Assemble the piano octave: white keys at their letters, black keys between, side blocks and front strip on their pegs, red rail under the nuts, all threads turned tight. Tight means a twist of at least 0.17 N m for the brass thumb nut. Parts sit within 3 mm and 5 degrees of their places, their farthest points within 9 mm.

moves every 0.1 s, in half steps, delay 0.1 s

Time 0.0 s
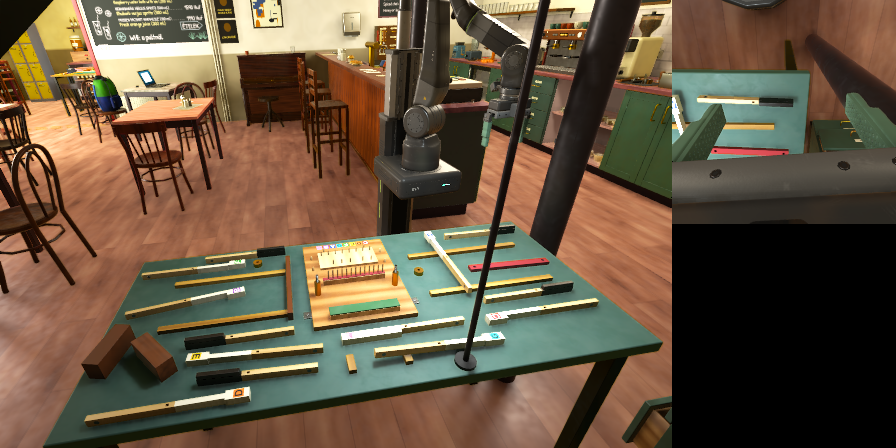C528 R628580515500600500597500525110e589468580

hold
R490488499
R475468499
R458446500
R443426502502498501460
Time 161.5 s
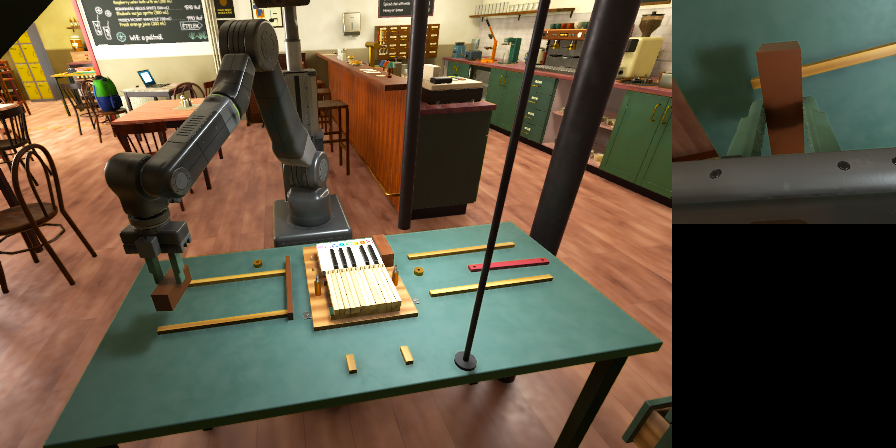C528 R413611397499600499600501499033e458504467

R603498576501492498500
R603496576500492500500
R603496576500492500500
R603498576501492498500
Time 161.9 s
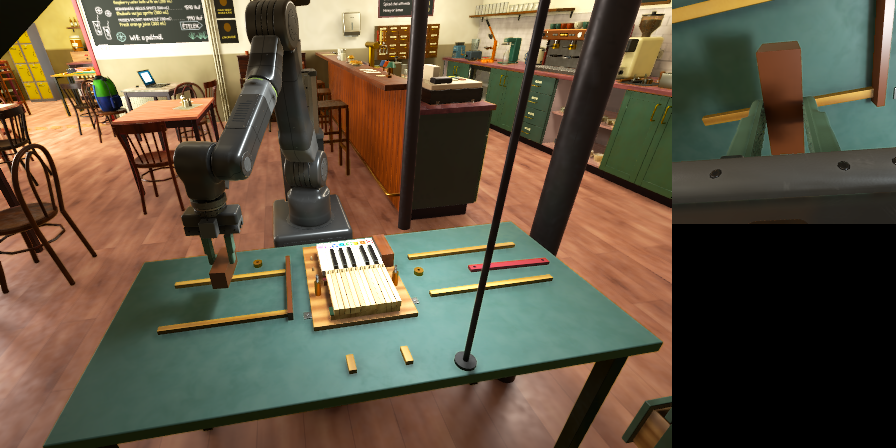C528 R439611415499600500600501506033e469495482

R603498576501494498500
R603498576500494500500
R601500574502494501500
R598506571501494498500
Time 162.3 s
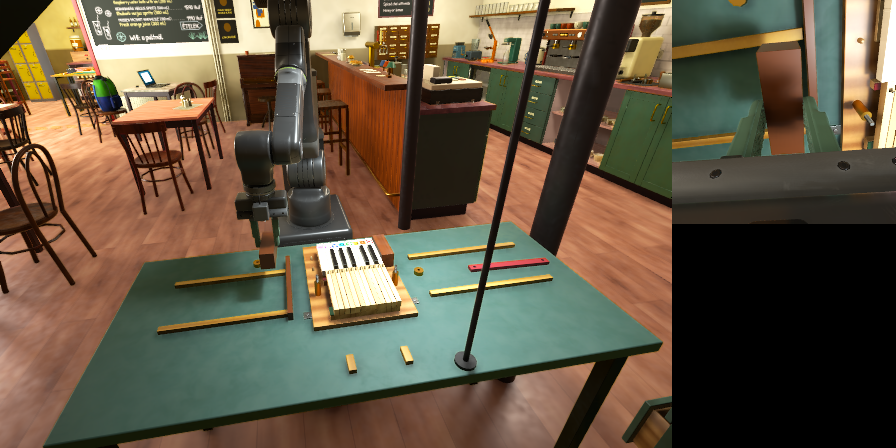C528 R461611432499600500599501511033e477490499

R586518563501494498500
R569530550501496498500
R541542529
R519548512
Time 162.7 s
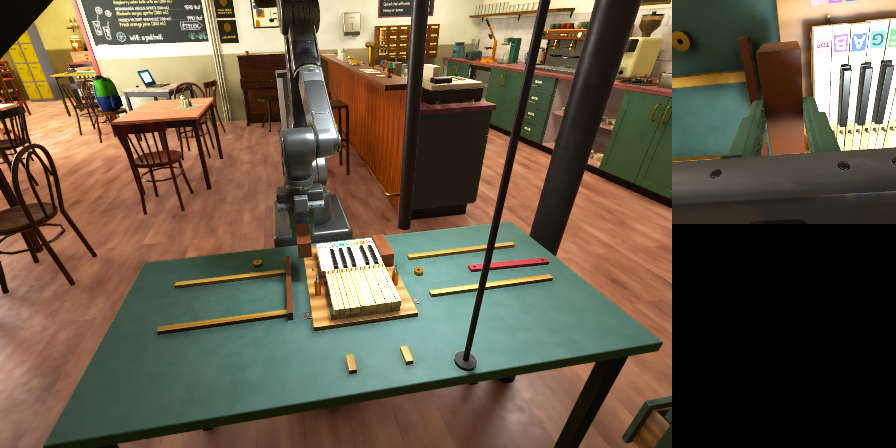C528 R480615446499600500599501515033e480489509

R506542502
R501528498
R500512500500498500500
hold
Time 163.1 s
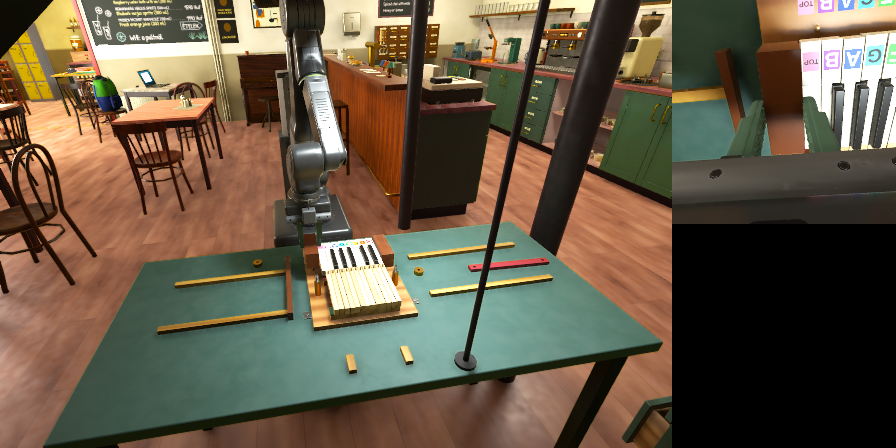C528 R482624447500600500599500515033e483490501

R500498500
hold
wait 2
R498500499
hold
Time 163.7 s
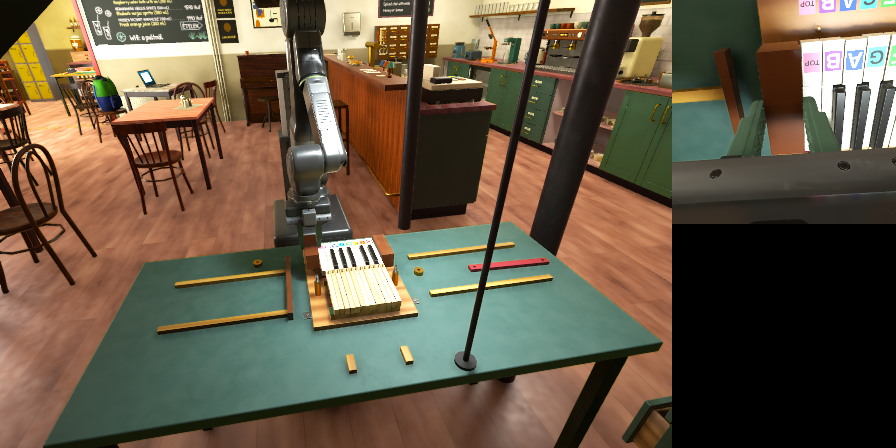C528 R483624447500600500599500516033e483490500

hold
hold
R500508500
R502514499
R502516501
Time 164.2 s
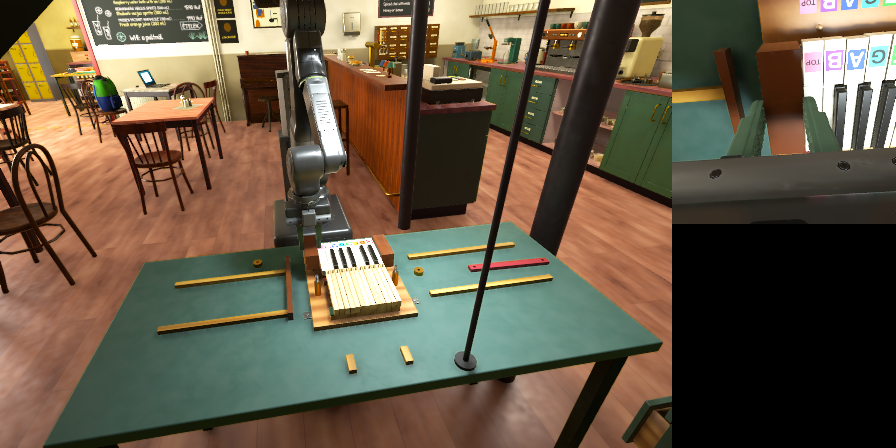C528 R482625447500600500599500516033e484490499

R500514500
R500514500
R500514500
R500514500
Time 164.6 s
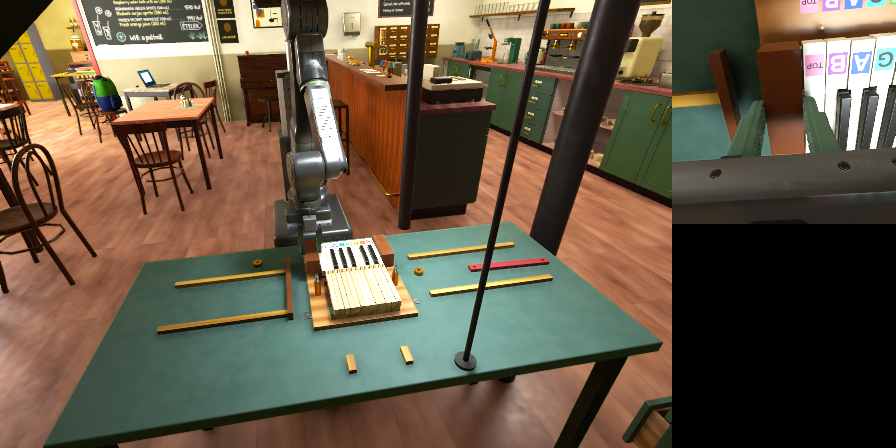C528 R483628447500600500599500516033e485491495

R500514500
R500514500
R500514500
R500516500
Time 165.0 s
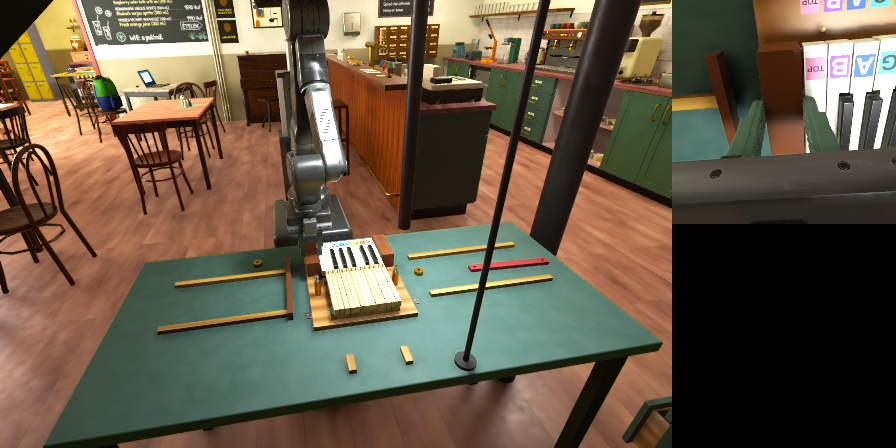C528 R483630447500600500599500516033e486492493

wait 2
R500508500500500500510
R500502500500500500505
R500500500
hold
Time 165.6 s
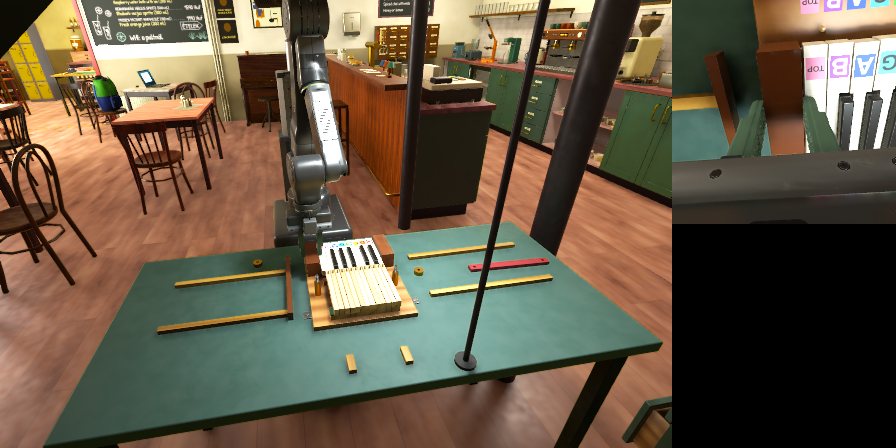C528 R483630447500600500599500516034e485492493

hold
hold
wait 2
R500484500
R496466501
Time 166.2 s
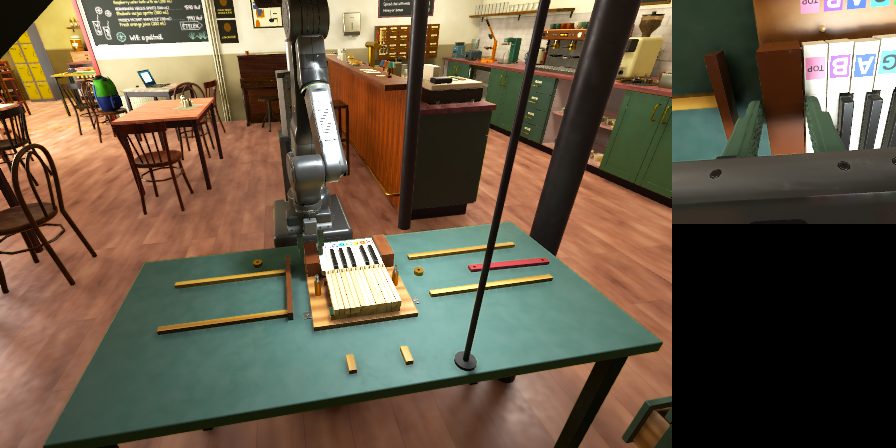C528 R483631447500600500599500516038e485492493

R479454502500502500500
R460452503500502500488
R443470504
R435496502
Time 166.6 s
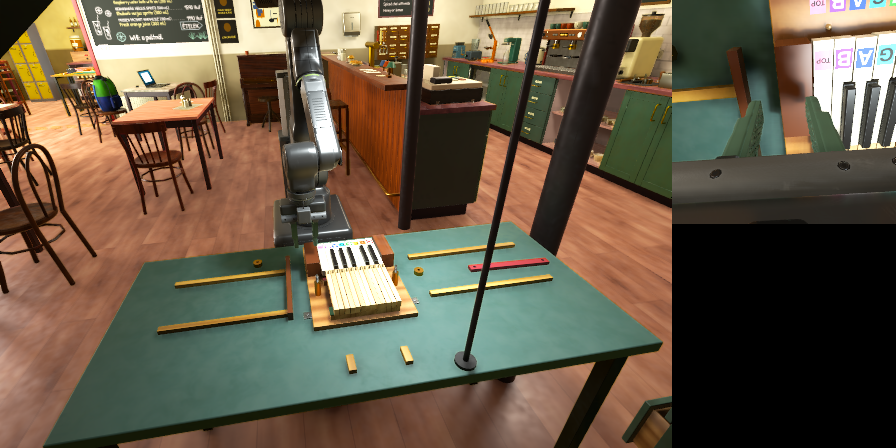C528 R480623447500600500599500515038e481490503

R448520501500502500500
R466534500
R483532501
R494522500
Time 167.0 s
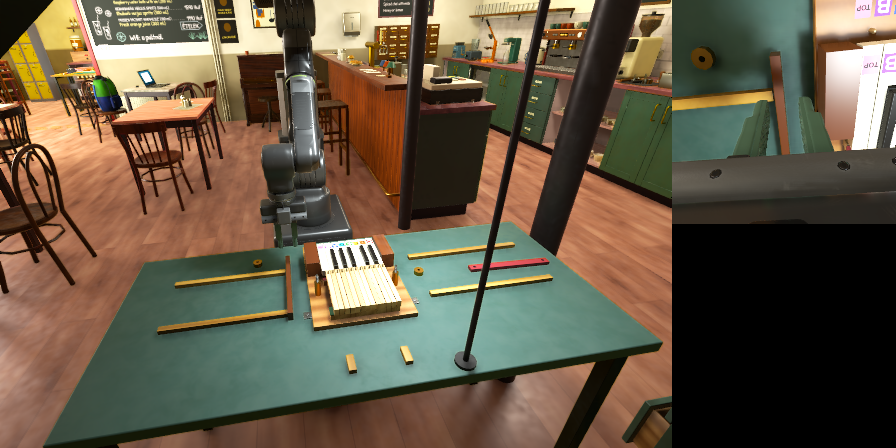C528 R467624447501600500599499514026e479490499

R499510502
hold
hold
R500500500
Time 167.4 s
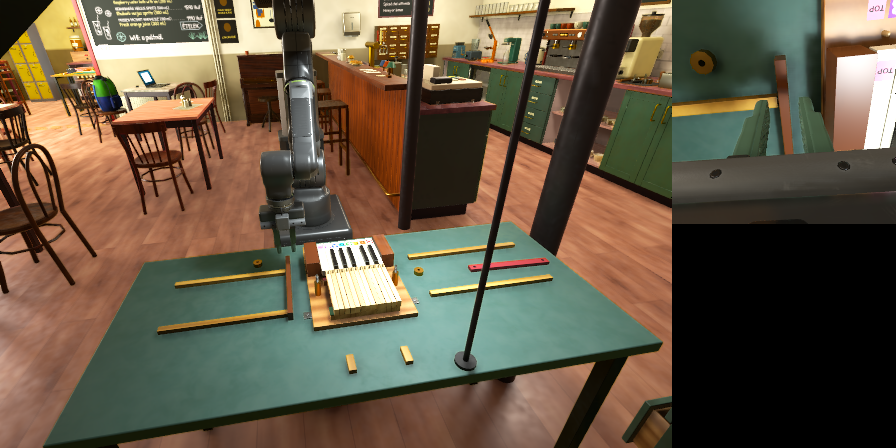C528 R466627447500600500599500514026e479491496

R501502496
R502506478
R506512458
R509518442
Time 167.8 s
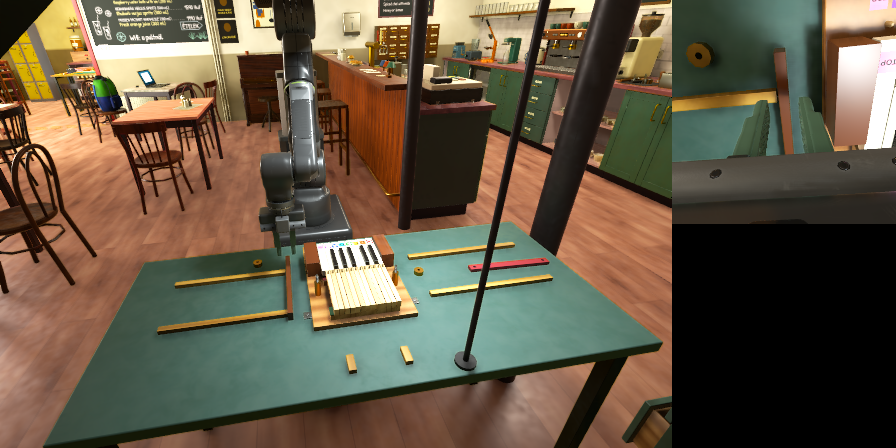C528 R466628445500600500599500514026e479491493

R509520436
R507520440
R508520452
R505522468
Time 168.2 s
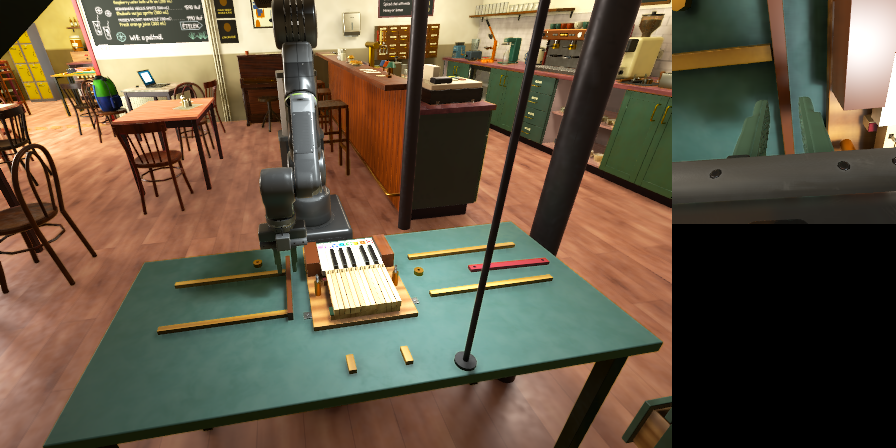C528 R468633431500600500599500514026e480496480

R503524482
R500520492
R500512500
R499504502
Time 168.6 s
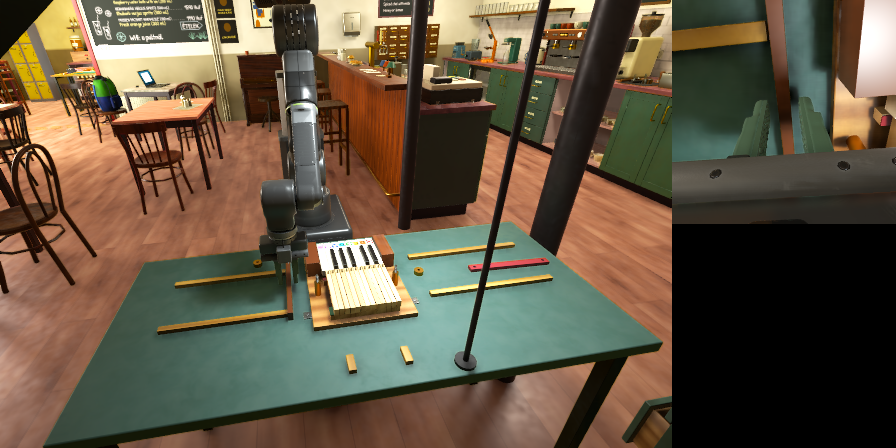C528 R469638427500600500599500514026e481499473

hold
hold
R501500502500500500474
hold
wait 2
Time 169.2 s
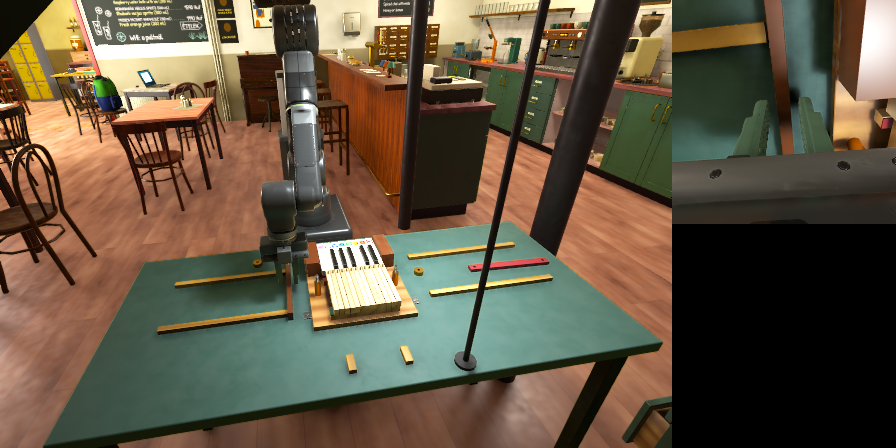C528 R469638427500600500599500514018e481499472

hold
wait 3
R499480502
R499458502
R503432505500508500500
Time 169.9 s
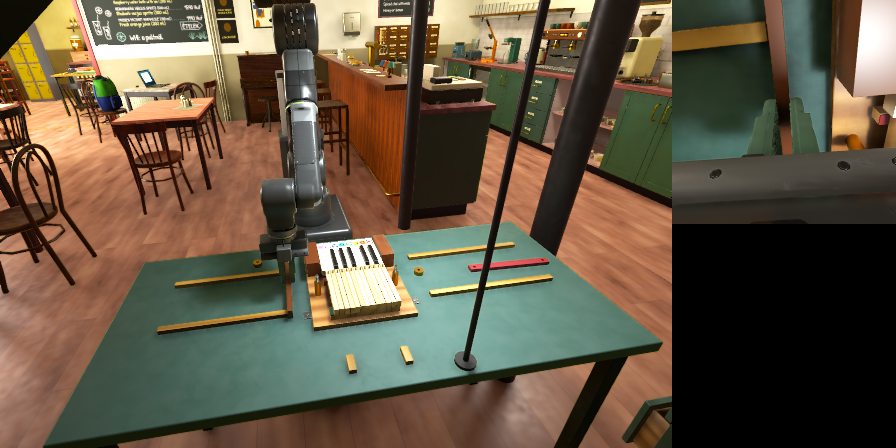C528 R469635427500600500599500514010e481499473

R508418509500518500500
R520424523500532500500
R533442537500544500500
R541462545500552500500
